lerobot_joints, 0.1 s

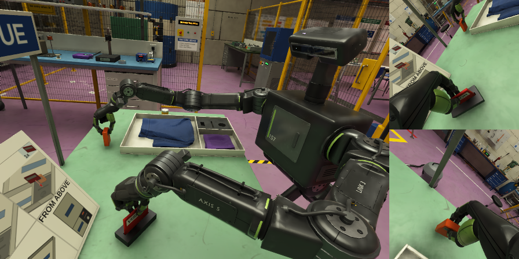R joints 76 35 -48 46 50 -68 12, 700 -398 77, 1 0 -100, 99 -16 1, 15, tips 15 31 124, 24 61 126, 6 62 125, -10 41 57, -21 41 52. L joints 89 28 -87 75 90 -55 -4, 603 62 72, 0 0 -100, -64 77 0, 1, tips 15 -38 124, 24 -54 125, 6 -54 125, -10 -41 57, -22 -41 52. Torso joints 305. Base. Camera 614 459 524, -32 -83 -46, -94 32 9
{"right_j1.pos": 76.0, "right_j2.pos": 35.0, "right_j3.pos": -48.1, "right_j4.pos": 45.5, "right_j5.pos": 50.2, "right_j6.pos": -67.7, "right_j7.pos": 11.5, "right_grip.pos": 16, "right_thumb_x.pos": 14.8, "right_thumb_y.pos": 31.1, "right_thumb_z.pos": 124.1, "right_index_x.pos": 23.7, "right_index_y.pos": 60.6, "right_index_z.pos": 125.7, "right_middle_x.pos": 5.8, "right_middle_y.pos": 61.6, "right_middle_z.pos": 125.0, "right_ring_x.pos": -10.0, "right_ring_y.pos": 41.2, "right_ring_z.pos": 57.0, "right_little_x.pos": -21.5, "right_little_y.pos": 40.8, "right_little_z.pos": 51.8, "left_j1.pos": 88.7, "left_j2.pos": 28.4, "left_j3.pos": -86.7, "left_j4.pos": 75.3, "left_j5.pos": 90.4, "left_j6.pos": -55.0, "left_j7.pos": -3.8, "left_grip.pos": 1, "left_thumb_x.pos": 14.8, "left_thumb_y.pos": -38.0, "left_thumb_z.pos": 124.1, "left_index_x.pos": 23.6, "left_index_y.pos": -53.8, "left_index_z.pos": 125.2, "left_middle_x.pos": 5.7, "left_middle_y.pos": -54.3, "left_middle_z.pos": 124.8, "left_ring_x.pos": -9.6, "left_ring_y.pos": -41.2, "left_ring_z.pos": 56.9, "left_little_x.pos": -21.6, "left_little_y.pos": -40.6, "left_little_z.pos": 52.0, "t1.pos": 305.5, "forward.pos": 0.0, "left.pos": 0.0, "turn_left.pos": 0.0}

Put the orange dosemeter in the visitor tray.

{"right_j1.pos": 77.2, "right_j2.pos": 35.0, "right_j3.pos": -48.0, "right_j4.pos": 45.5, "right_j5.pos": 50.3, "right_j6.pos": -68.9, "right_j7.pos": 11.4, "right_grip.pos": 0, "right_thumb_x.pos": 17.0, "right_thumb_y.pos": 47.2, "right_thumb_z.pos": 119.4, "right_index_x.pos": 22.1, "right_index_y.pos": 50.8, "right_index_z.pos": 122.6, "right_middle_x.pos": 5.5, "right_middle_y.pos": 54.2, "right_middle_z.pos": 122.0, "right_ring_x.pos": -10.1, "right_ring_y.pos": 41.4, "right_ring_z.pos": 56.8, "right_little_x.pos": -21.3, "right_little_y.pos": 41.2, "right_little_z.pos": 51.4, "left_j1.pos": 90.2, "left_j2.pos": 28.3, "left_j3.pos": -87.0, "left_j4.pos": 75.2, "left_j5.pos": 91.5, "left_j6.pos": -55.7, "left_j7.pos": -3.7, "left_grip.pos": 0, "left_thumb_x.pos": 17.0, "left_thumb_y.pos": -55.3, "left_thumb_z.pos": 117.6, "left_index_x.pos": 21.6, "left_index_y.pos": -45.1, "left_index_z.pos": 121.6, "left_middle_x.pos": 5.4, "left_middle_y.pos": -47.3, "left_middle_z.pos": 121.2, "left_ring_x.pos": -10.1, "left_ring_y.pos": -42.5, "left_ring_z.pos": 55.7, "left_little_x.pos": -21.2, "left_little_y.pos": -40.6, "left_little_z.pos": 52.1, "t1.pos": 309.3, "forward.pos": 0.0, "left.pos": 0.1, "turn_left.pos": 0.0}
